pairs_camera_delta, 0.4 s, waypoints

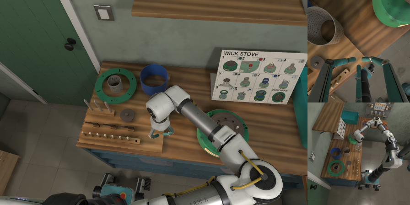R 34 146 935, 5 45 89, 17 88 -45, 22, tips 0 -18 200, 15 9 200, -15 8 200. Base. Camera 1893, -4 -45 -89

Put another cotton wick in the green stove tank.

position x=-170 y=+27 z=+32 rotation rx=-0.1 ry=-0.3 rz=+0.2 thumb thumb_x=+0 thumb_y=+0 thumb_z=+0 index index_x=+0 index_y=+0 index_z=+0 middle middle_x=+0 middle_y=+0 middle_z=+0 | base forward=+0 left=+0 turn_left=+0.0
